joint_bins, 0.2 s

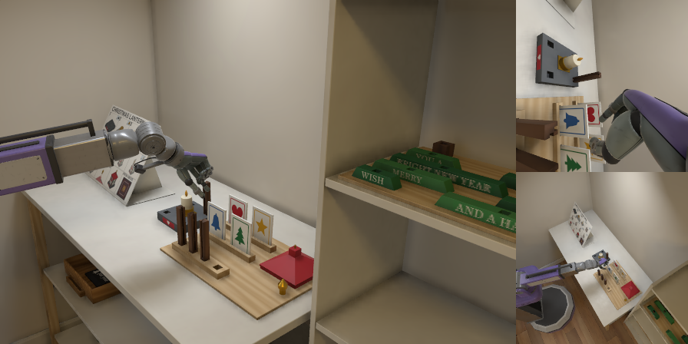R joints 5 98 99 20 -53 -74, 767 -24 978, 43 -33 -84, 62 79 1, 14, tips 15 24 122, 15 70 123, 6 37 87, -8 31 78, -18 32 70. Torso joints 578. Base. Camera 371 -1199 1494, 41 84 -35, 90 -43 1

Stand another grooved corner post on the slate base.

129 129 120 102 134 161 40 128 128 128 128 128 128 128 128 128 128 128 128 128 128 128 128 128 128 128
